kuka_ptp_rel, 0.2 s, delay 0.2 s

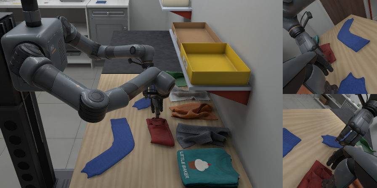R joints 58 40 -60 89 90 -68 -47, 566 -39 65, 3 -13 -99, -14 98 -14, 37, tips 17 20 124, 26 73 125, 6 74 125, -15 74 121. L joints 27 41 -29 110 72 -77 -33, 524 105 85, -1 0 -100, -20 98 0, 36, tips 17 -21 123, 26 -73 125, 6 -73 124, -15 -74 121. Torso joints 680. Base. Camera 477 -1061 782, 1 86 -51, 100 -1 0

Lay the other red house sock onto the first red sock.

R: PTP_REL {A1 -0.93, A2 1.41, A3 1.45, A4 0.03, A5 1.86, A6 -0.40, A7 -2.01}
R: GRIP(38.3)
L: GRIP(35.4)
